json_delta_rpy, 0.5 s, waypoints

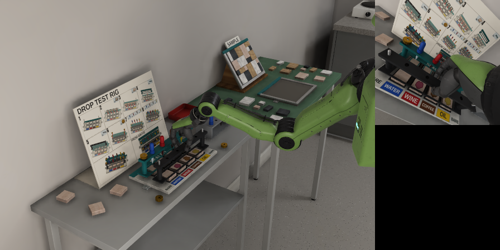R 659 -318 82, 0 0 -100, 90 -45 0, 23, tips 15 28 124, 23 66 125, 6 65 125, -10 40 62. Base. Camera 442 1161 972, 12 -87 -47, -99 -13 0

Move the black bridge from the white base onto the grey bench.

{"arm": {"position": {"x": 0.0, "y": -0.1, "z": 15.9}, "rotation": {"roll": 0.1, "pitch": 0.0, "yaw": 0.0}, "grip": 0.09, "thumb": {"thumb_x": 2.0, "thumb_y": 19.2, "thumb_z": -5.7}, "index": {"index_x": -0.9, "index_y": -8.3, "index_z": -2.4}, "middle": {"middle_x": -0.4, "middle_y": -9.9, "middle_z": -3.7}, "ring": {"ring_x": 0.0, "ring_y": 1.0, "ring_z": -5.5}}}
